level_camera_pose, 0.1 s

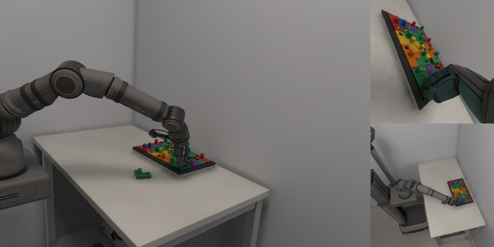R 12 394 964, 1 100 1, 40 -1 92, 6, tips 14 29 104, 21 47 106, 6 49 106. Base. Camera 435, 2 25 97, 100 -7 0
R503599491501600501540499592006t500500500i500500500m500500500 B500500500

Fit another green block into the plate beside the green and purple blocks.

R503598491501600501540499592003t500501500i500499500m500498500
